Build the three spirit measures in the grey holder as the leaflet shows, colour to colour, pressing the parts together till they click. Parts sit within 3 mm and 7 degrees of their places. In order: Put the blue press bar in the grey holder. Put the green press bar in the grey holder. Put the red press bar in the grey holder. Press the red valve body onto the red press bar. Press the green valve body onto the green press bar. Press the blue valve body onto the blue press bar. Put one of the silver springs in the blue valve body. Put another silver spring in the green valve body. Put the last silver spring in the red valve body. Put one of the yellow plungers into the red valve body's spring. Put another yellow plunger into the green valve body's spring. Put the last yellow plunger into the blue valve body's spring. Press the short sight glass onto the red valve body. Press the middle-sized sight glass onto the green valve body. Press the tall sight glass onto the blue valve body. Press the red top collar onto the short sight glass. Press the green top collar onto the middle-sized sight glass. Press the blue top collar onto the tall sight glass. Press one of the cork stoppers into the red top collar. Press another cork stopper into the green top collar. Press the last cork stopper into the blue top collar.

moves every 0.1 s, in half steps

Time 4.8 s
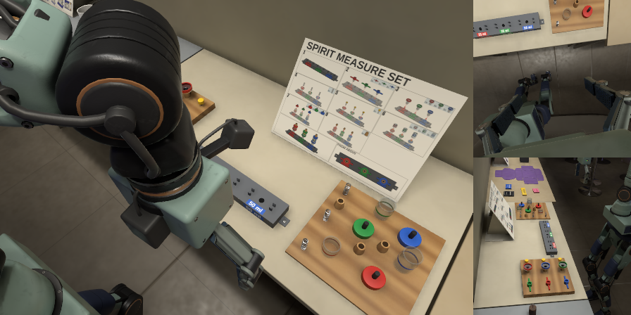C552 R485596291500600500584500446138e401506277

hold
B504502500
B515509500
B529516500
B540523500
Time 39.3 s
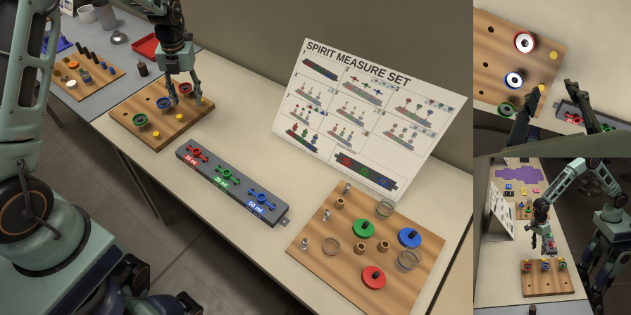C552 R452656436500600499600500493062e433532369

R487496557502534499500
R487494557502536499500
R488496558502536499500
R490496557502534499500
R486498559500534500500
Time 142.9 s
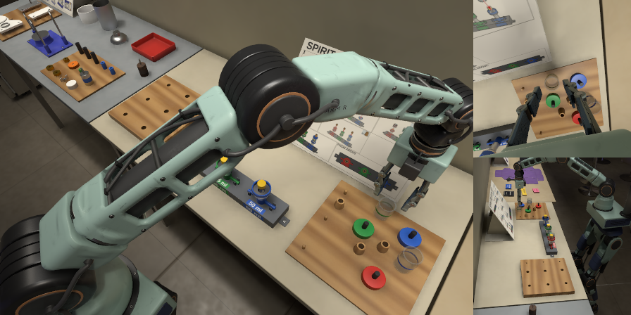C552 R585658346500600500575500434055e509555318

hold
R499514498
R497528499
R497540499
R500538500
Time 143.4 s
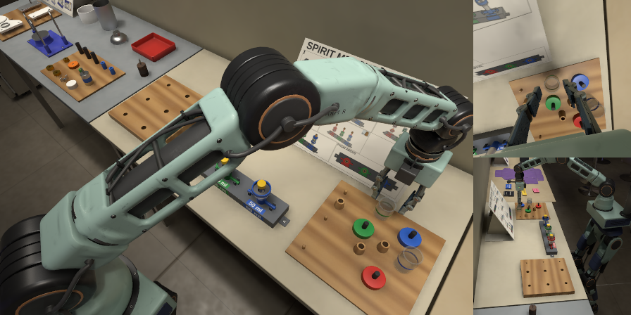C552 R585662346500600500575500434055e509557318

R500530500
R503518501
R500508500
hold
hold
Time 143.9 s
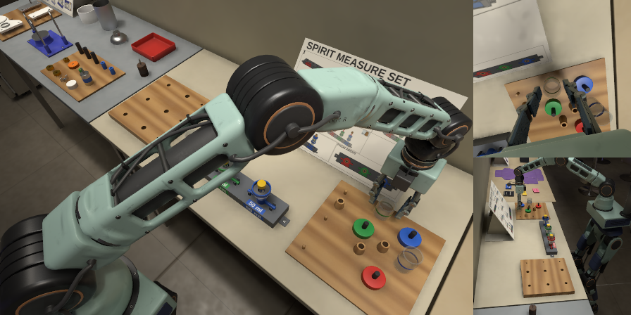C552 R585668346500600500575500434055e510560319

R500500500500500500460
R500500500500500500460
R500500500500500500460
R500500500500500500460
R500500500500500500490
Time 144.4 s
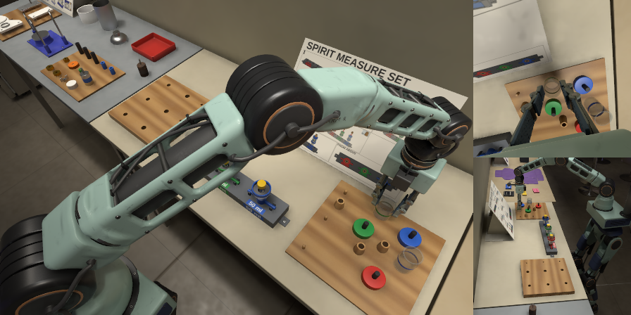C552 R585668346500600500575500434040e510560319

R500500500500500500490
R500500500500500500490
hold
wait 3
R494488502
R483472504
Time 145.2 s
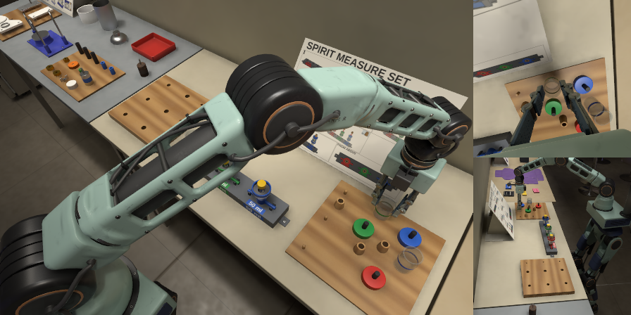C552 R585667346500600500575500434040e510559319

R460452512
R438442519e450430514
R420438524
R411440525
R406444529
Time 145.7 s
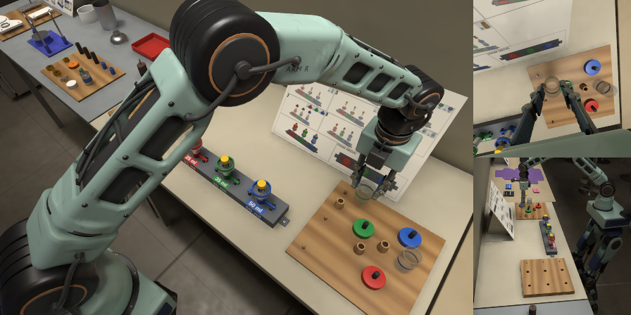C552 R570654350501600500576499434040e496539321

R402450529
R400454530
R400460530
R400466530
R396470531
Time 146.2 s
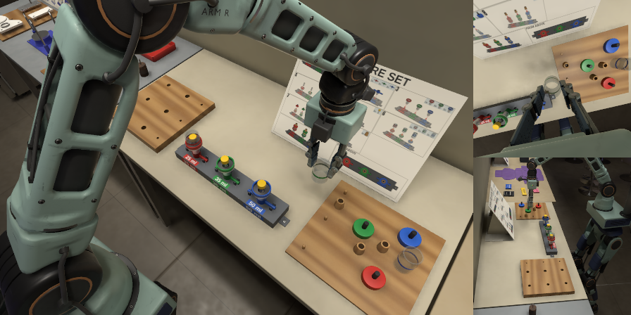C552 R540641359501600500576499435040e476523319

R394474532
R394478532
R392484533
R391490534
R392498533
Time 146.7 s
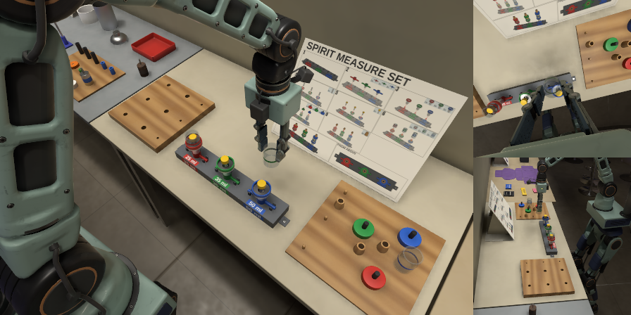C552 R511635367501600500576499435040e459515316

R394504532
R398510532
R408516528
R435518522501500502500
R462518511
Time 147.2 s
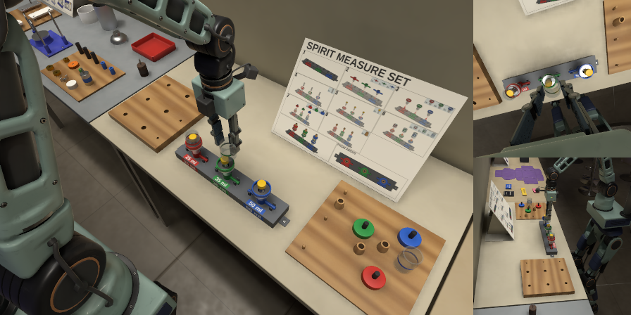C552 R487638374501600499576499435040e451513316

R483510504
hold
hold
R503500501
hold
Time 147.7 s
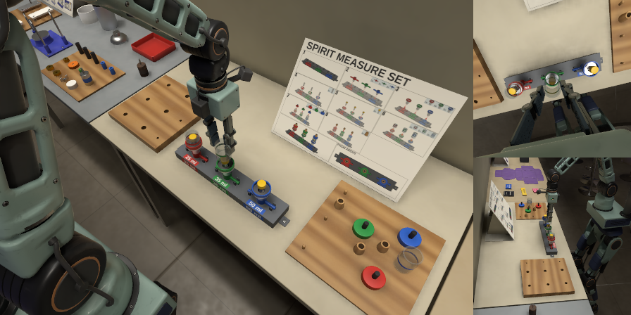C552 R484640375500600500576500435040e451513316

hold
R500512500
R499524498
R500528500
R502528499
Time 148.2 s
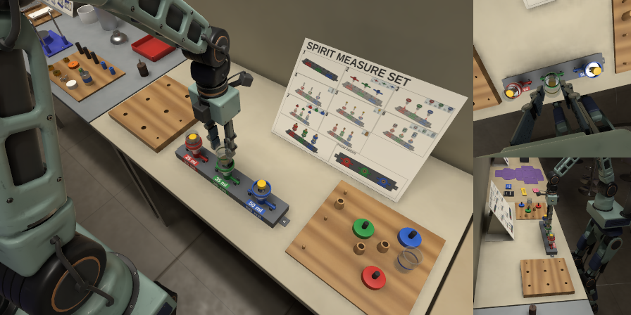C552 R484644375500600500576500435040e452514319

R502528499
R500528500
R500532500
R500534500
R500528500
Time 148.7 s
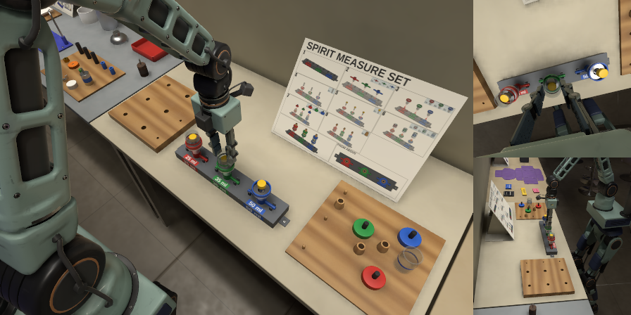C552 R484650375500600500576500435040e454516323

hold
hold
hold
R499510498
R499498498
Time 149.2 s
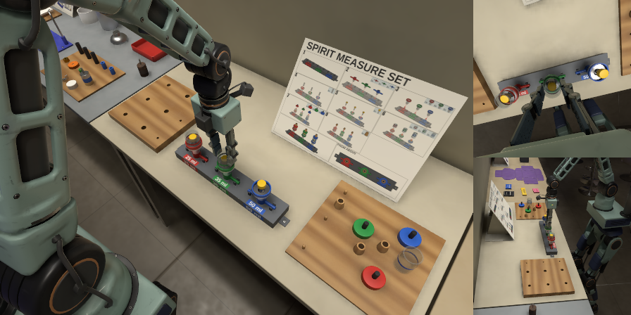C552 R485650375501600501575500434040e454516322

R499494498
hold
hold
hold
R500502500
R500504500
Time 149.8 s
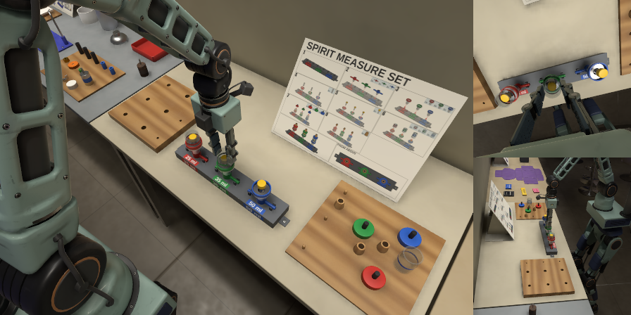C552 R484649375500600500576500435040e454516322

R500504500
hold
hold
R500502500500500500512
hold
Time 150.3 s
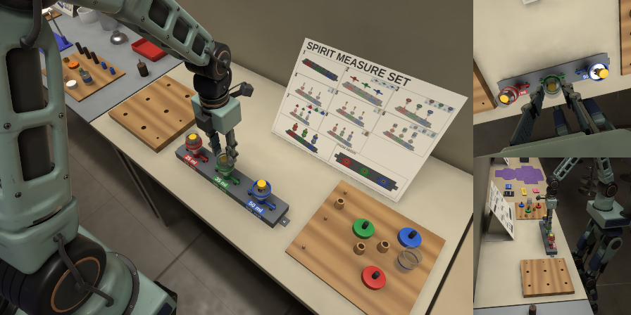C552 R484650375500600500576500435046e454516322

R500500500
hold
hold
hold
R500490500
R500480500
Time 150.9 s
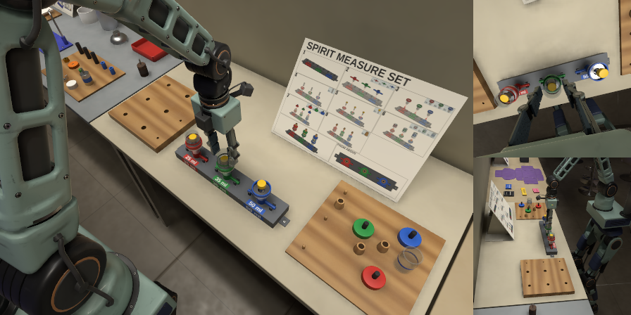C552 R484649375500600500576500435052e453516322

R500472500
R503470498500500500503
R518470488
R538474475
R561482462
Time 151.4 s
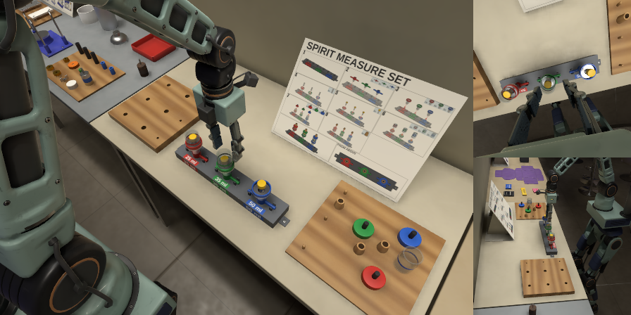C552 R489641372500600500576500435055e452513316

R578490451
R586496445
R590500445
R590502445
R589504443
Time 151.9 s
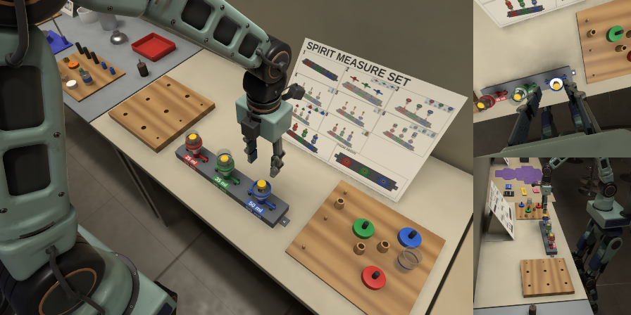C552 R512640358500600501576500435055e460514313

R591508442
R590508445499500498500
R589510443
R588510444
R589512443
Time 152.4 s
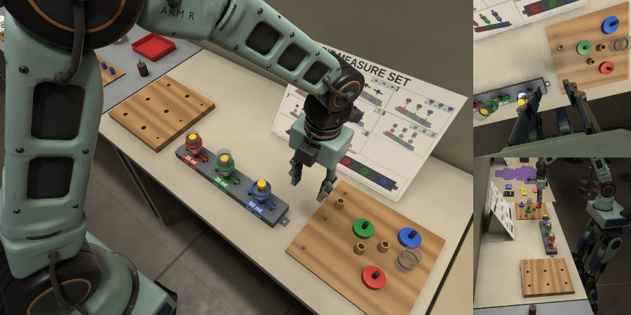C552 R536642343500600500576500435055e474519312

R589512446
R589514446499500498500
R589514446
R588516444
R588516444
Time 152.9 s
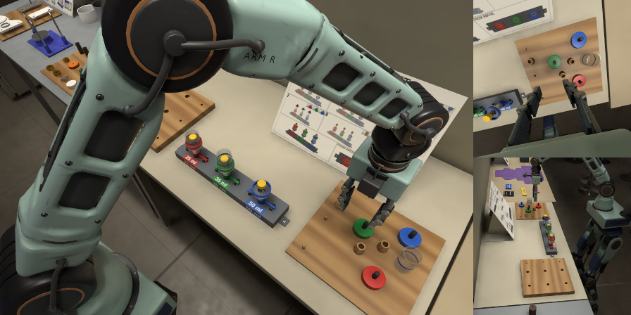C552 R561646328500600500576500435055e490528309

R586518445
R589520446
R582522450
R571522455
R549520470
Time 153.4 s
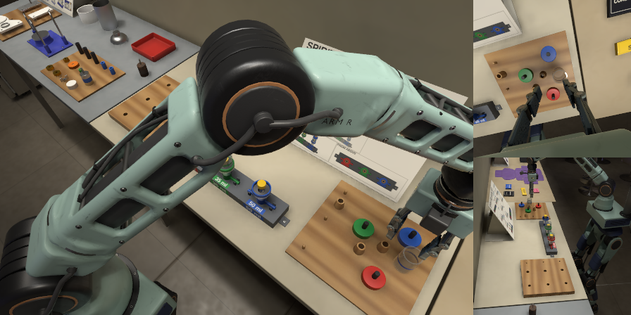C552 R582651315499600500576501434055e505543304

R529516483
R513508494
R503502498
hold
hold
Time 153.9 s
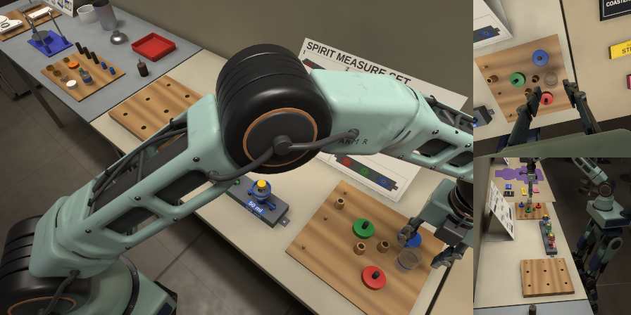C552 R588654311500600500575500434055e508546303

R499508503
R502518506
R502530506
R502536503
R501534502
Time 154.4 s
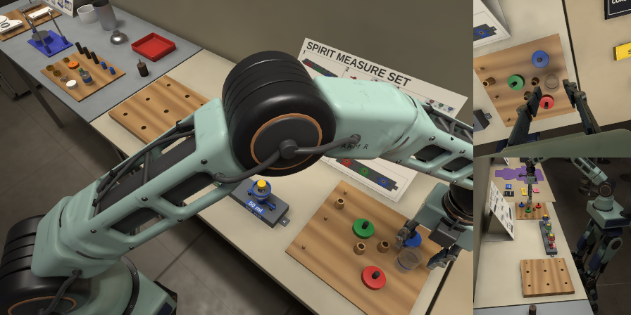C552 R588660312500600500576500434055e510549304

R500526500
R500518500
R500512500
hold
hold
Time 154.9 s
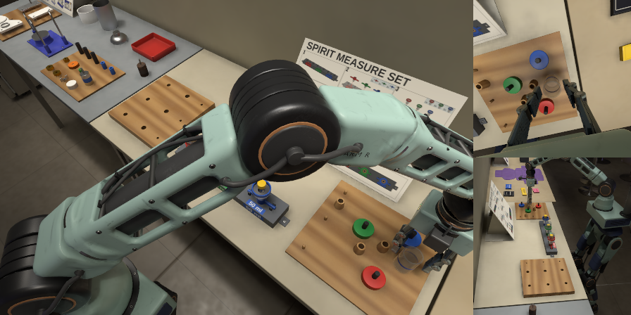C552 R588664313500600500575500434055e511551304

R500500500500500500460
R500500500500500500460
R500500500500500500460
R500500500500500500460
R500500500500500500490
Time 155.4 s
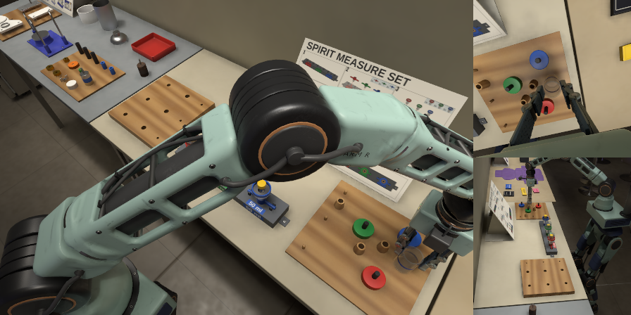C552 R588664313500600500575500434040e511551304

R500500500500500500490
R500500500500500500490
hold
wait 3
R498486501
R496470501
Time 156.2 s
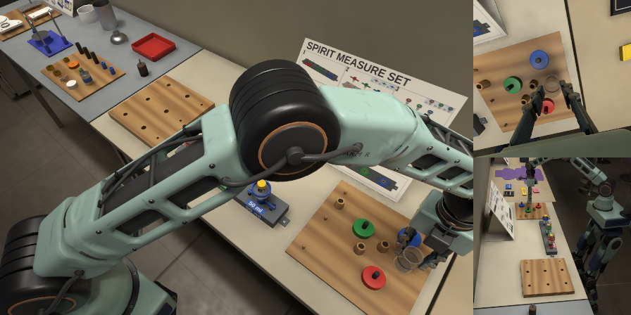C552 R588664313500600500575500434039e511551304

R487446506
R476428514
R458422523
R439428531
R427440539
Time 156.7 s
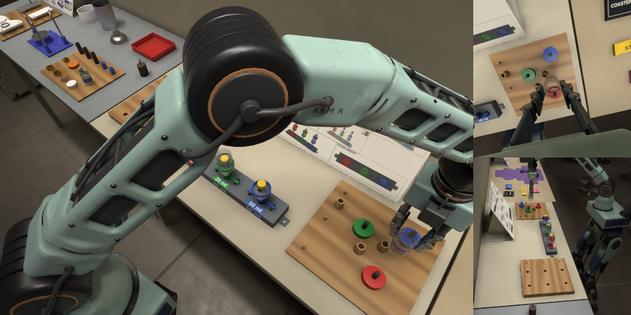C552 R579646317501600500576499434039e500537305

R421450543
R416462547
R412470549
R411478550
R412482549
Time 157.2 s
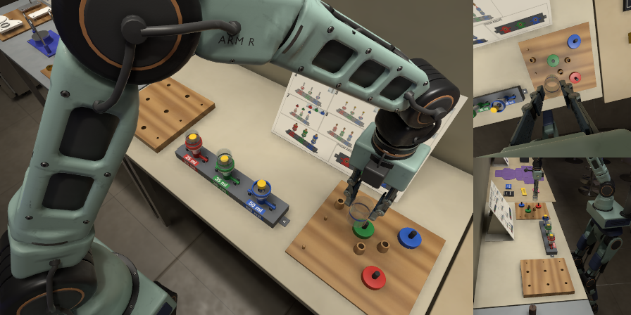C552 R556636330501600500576499435039e481522308

R409486551
R408490549
R408494549
R409496551
R411500550
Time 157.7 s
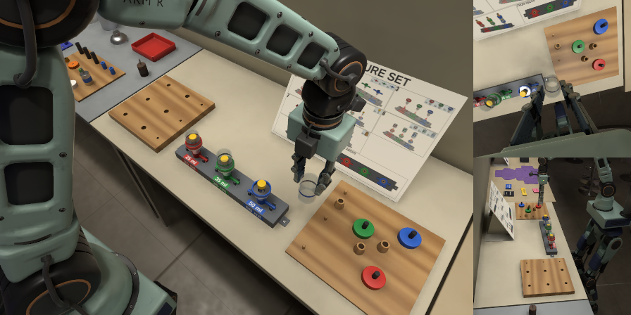C552 R533633342501600500576499435039e466514308

R411502550
R414506548
R424510541
R448512527
R471512517
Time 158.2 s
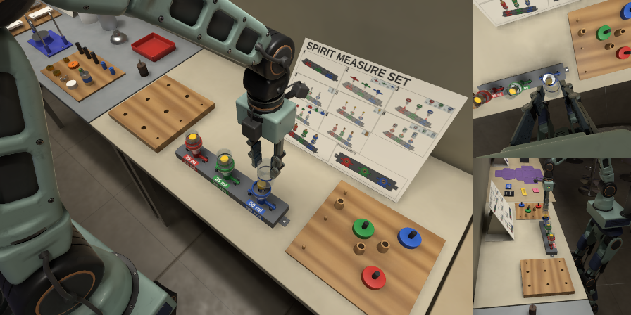C552 R509635354501600499576499435039e457511308

R488508508
R497502502501500502500
hold
hold
R499504498
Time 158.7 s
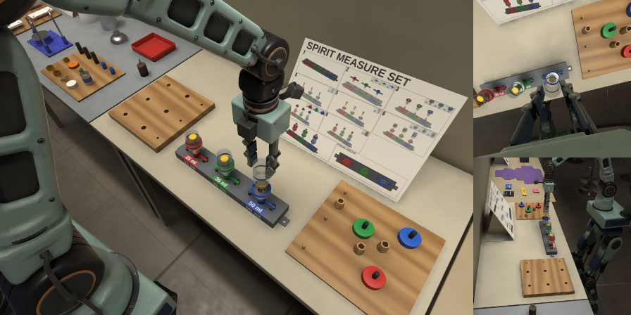C552 R508636355500600500576500435039e457512308

R498510497
R499522496
R501532497
R500536500
R500536500
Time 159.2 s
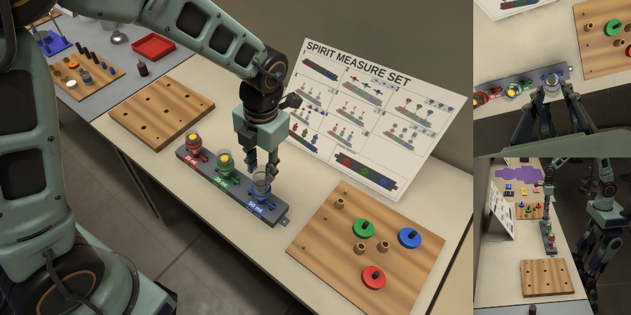C552 R508642354500600500576500435039e459513311

R500538500
R500536500
R497528499
hold
hold
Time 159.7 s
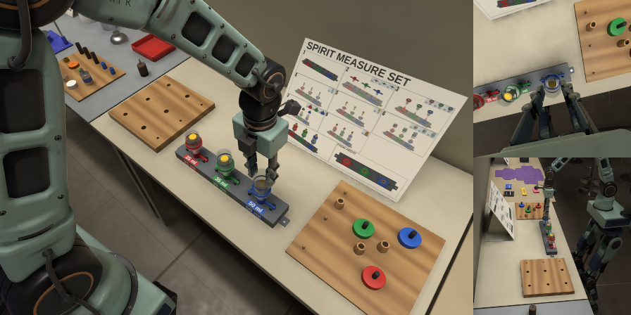C552 R508646355501600501576500435039e461514313

hold
R499510498
R499496498
R499494498
hold
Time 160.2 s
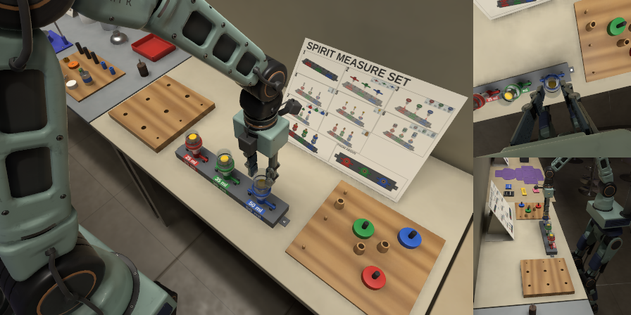C552 R508645354500600500576500435039e461514312

hold
hold
R497502499
R497504499
R499504498
hold
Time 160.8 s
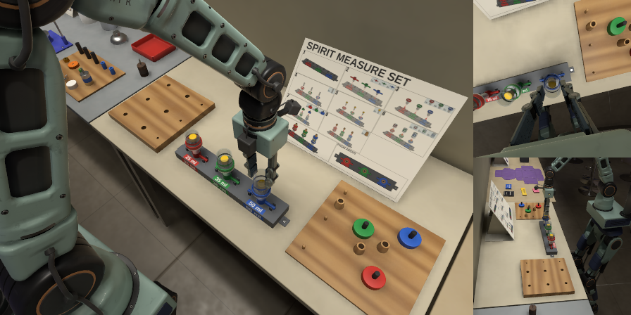C552 R508646354501600500576500435039e461514312

hold
R500500500498500501512
hold
hold
R500500500
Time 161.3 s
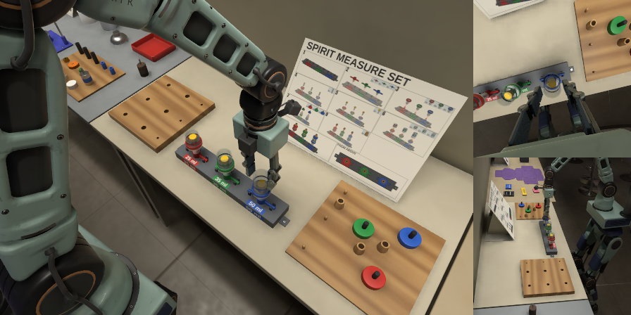C552 R508646354500600500576500434052e461514313

hold
hold
R500492500
R500480500
R500472500
R502468499500500500476
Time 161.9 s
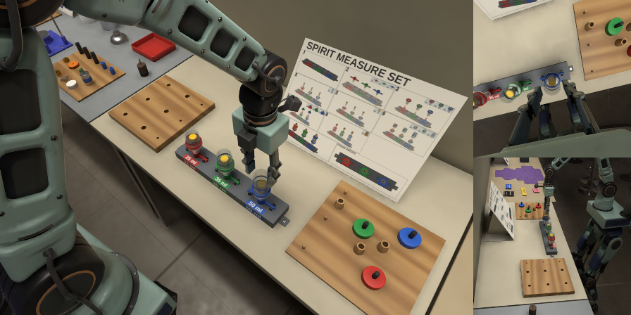C552 R507643354500600500576500435052e459513311

R517468489
R533472473
R554482455
R569494442
R578508436
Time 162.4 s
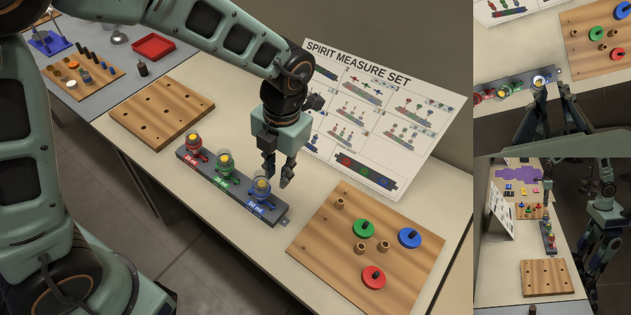C552 R516636347500600500576500435028e461512307

R580516432
R578522434
R578526436
R576530437
R575536436
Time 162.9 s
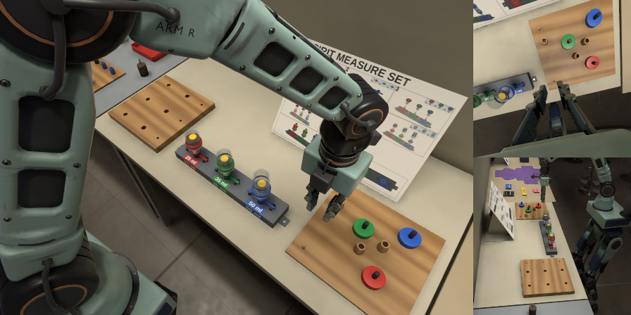C552 R538642330499600500576501435028e475518306

R573540440
R571542441
R571546441
R569550442
R564552448
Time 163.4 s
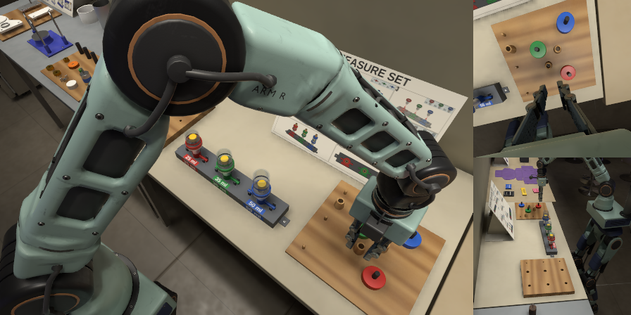C552 R560655312499600500576501434028e493529303

R555550456
R536538471
R519526482
R508512494
R502504499499500498500
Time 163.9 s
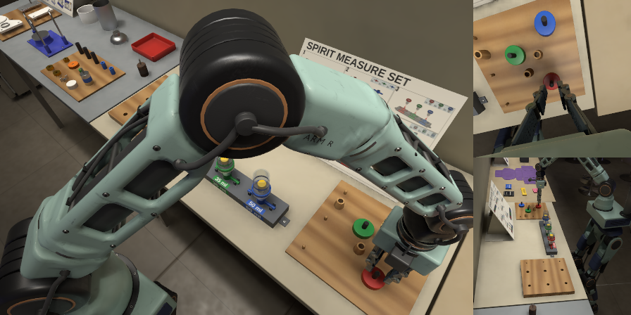C552 R569664305499600500576501434028e502537300

hold
hold
R498510501
R498524501
R498532501
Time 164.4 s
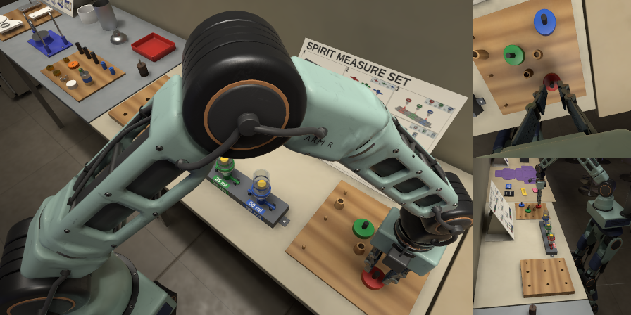C552 R568666305500600500576500434028e502538301

R500534500
R500526500
R501516502
R501506502
hold
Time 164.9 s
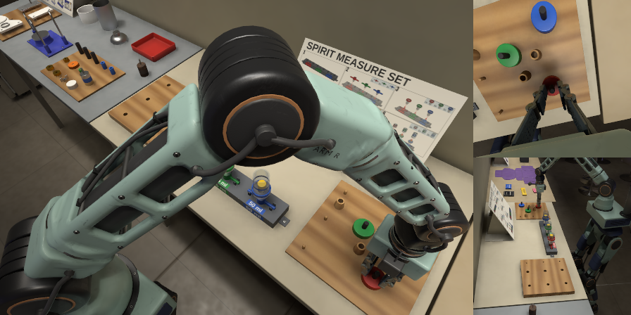C552 R568672305500600500576500434028e505541301

R500500500500500500473
hold
hold
hold
hold
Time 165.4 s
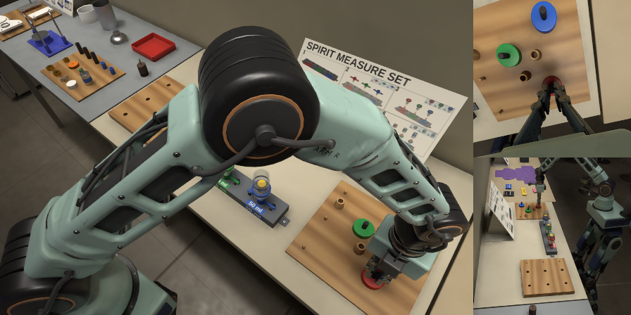C552 R568672305500600500576500434011e505541301

hold
hold
hold
R497488502
R492470506
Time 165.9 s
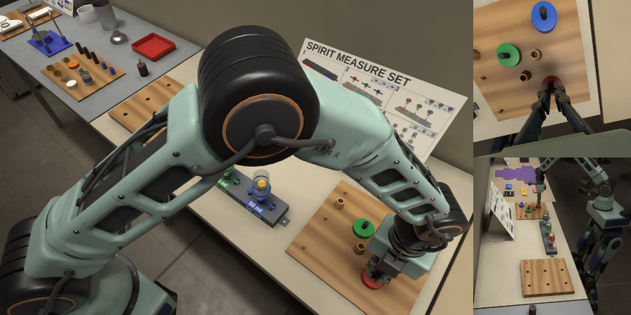C552 R568671305500600500575500434010e504541301

R481448515
R468432528
R453426541
R441428549
R434434553
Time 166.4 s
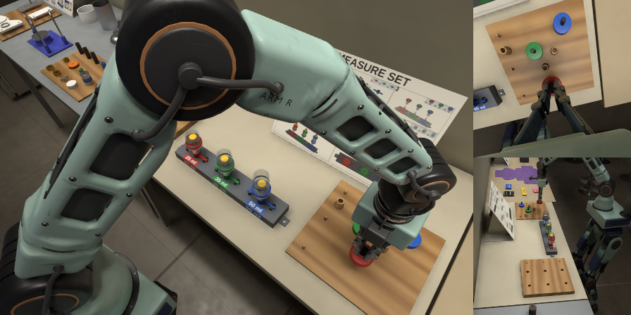C552 R558654314501600500576499435010e491527304

R431440558
R430446561
R428452562
R425456564
R423460565
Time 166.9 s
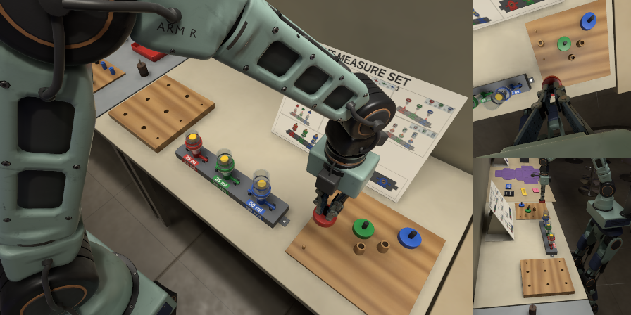C552 R540640328501600499576499435010e472516306

R423464568501500502500
R423468568
R420474568
R418476569
R420480570
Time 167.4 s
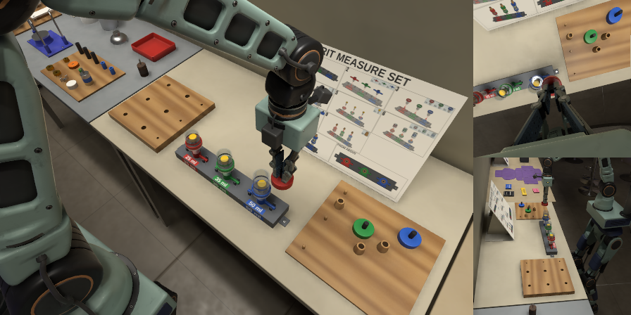C552 R517631348501600500576499435010e458511305

R418486571
R418490569
R418492571
R420498570
R420502570
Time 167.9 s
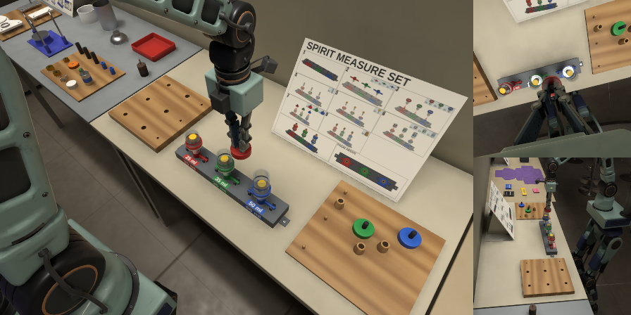C552 R496628365501600499576499435010e451510308

R418506569
R418510569
R418518569
R421522569
R427526563
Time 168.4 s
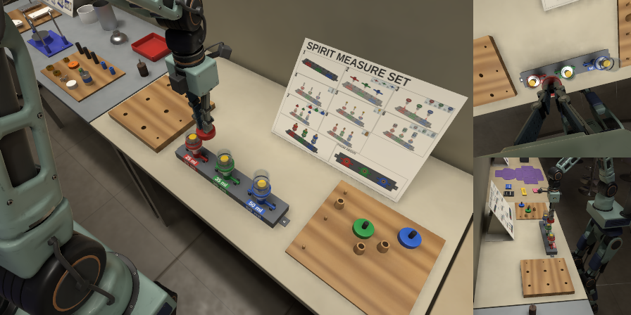C552 R474631384500600499576499435010e448513317

R434528556
R453526541
R474520522
R489510509
hold
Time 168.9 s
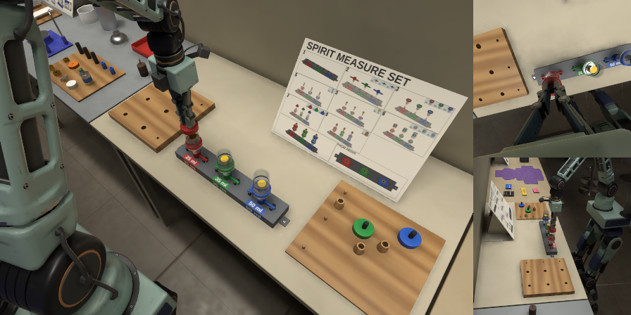C552 R460638395500600499576499435010e447516325

hold
hold
R502512499
R502524499
R500534500
